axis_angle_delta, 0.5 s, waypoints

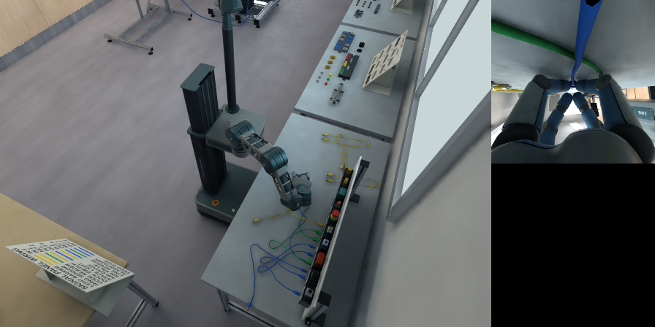R 472 -91 25, -26 77 -59, -81 16 57, 11, tips 0 -19 157, 19 0 157, 0 12 154, -15 0 154. Base. Camera 587 -1026 1385, -25 54 -81, 91 42 -1

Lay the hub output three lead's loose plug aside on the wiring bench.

position: -1.4 -1.2 3.7; rotation: 0.05 0.12 0.99 3.4; gripper: 1.2; thumb: 0.0 0.3 -0.1; index: -0.4 0.0 -0.2; middle: 0.0 0.3 0.1; ring: -0.3 0.0 0.1
base: 0.0 0.0 0.0
